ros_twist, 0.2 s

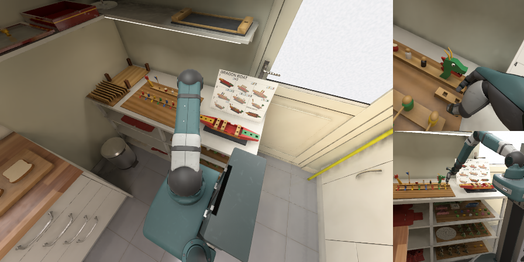R 353 -623 886, 34 -1 -94, -3 -100 0, 22, tips 15 21 125, 15 72 125, 6 43 74. Base. Head -65 55. Camera -30 107 1670, 24 -52 -82, -91 -42 0

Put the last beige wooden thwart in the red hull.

twist: {linear: {x: 0.013, y: -0.034, z: -0.099}, angular: {x: 0.00, y: 0.00, z: -0.01}}
gripper: {position: 0.021}
thumb: {thumb_x: 0.000, thumb_y: 0.000, thumb_z: 0.000}
index: {index_x: 0.000, index_y: 0.000, index_z: 0.000}
middle: {middle_x: 0.000, middle_y: 0.000, middle_z: 0.000}
cmd_vel: {linear: {x: 0.000, y: 0.000}, angular: {z: 0.00}}
head: {pan: 0.00, tilt: 0.00}
